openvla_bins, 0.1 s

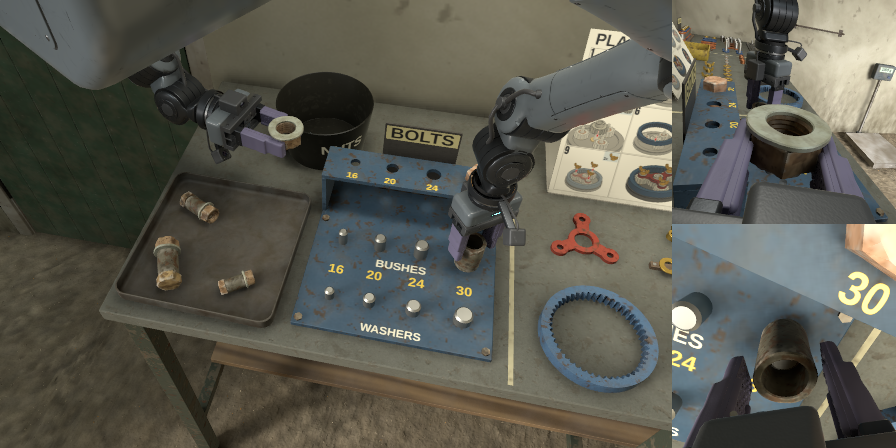R 227 34 922, -1 62 78, 92 -31 25, 54. L -80 -139 897, 89 36 -28, -45 69 -56, 44. Base. Camera 804, 1 -62 -78

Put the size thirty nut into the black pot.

128 123 122 128 128 128 148 128 128 128 128 128 128 94 128 128 128
